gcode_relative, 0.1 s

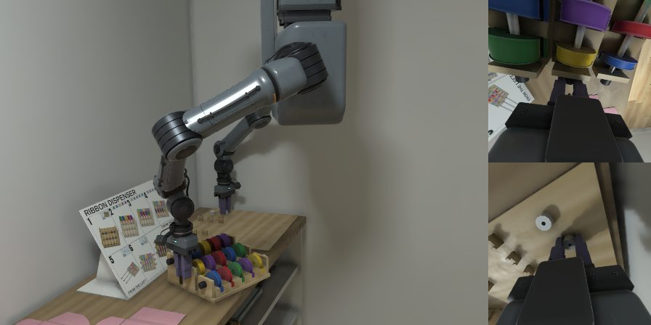R 263 -700 25, 1 0 -100, -61 -80 -1, 24. L 373 69 70, 1 0 -100, -70 72 -1, 19. Base. Camera 205 1434 677, -2 -98 -20, -100 2 -3

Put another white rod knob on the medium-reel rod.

T1 G91 G1 X-1.3 Y5.0 Z12.7 A1.6 B-0.7 C-0.8 S0.2
T2 G91 G1 X-0.2 Y-0.4 Z0.0 A0.0 B0.0 C0.0 S0.0
